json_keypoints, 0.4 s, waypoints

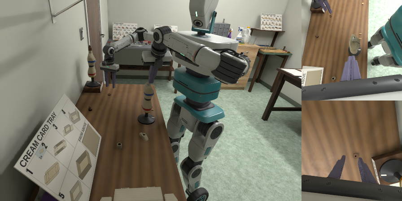R 419 -464 85, -1 1 -100, 64 -77 -1, 45. L 361 2 304, -8 -38 -92, -98 22 -1, 0. Base. Camera 821 744 667, -47 -74 -48, -86 50 7
{"right": {"points": [419.6, -464.7, 205.0, 397.9, -438.8, 85.4, 439.4, -489.1, 84.7]}, "left": {"points": [370.4, 46.9, 414.4, 351.1, 3.8, 303.6, 370.6, -0.6, 303.7]}, "base": [0.0, 0.0, 0.000]}

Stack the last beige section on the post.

{"right": {"points": [426.2, -484.0, 170.7, 405.8, -457.7, 50.9, 444.7, -510.1, 50.5]}, "left": {"points": [397.0, 82.7, 280.7, 358.0, 39.1, 170.0, 429.4, 33.8, 170.1]}, "base": [-0.1, 0.0, 0.000]}
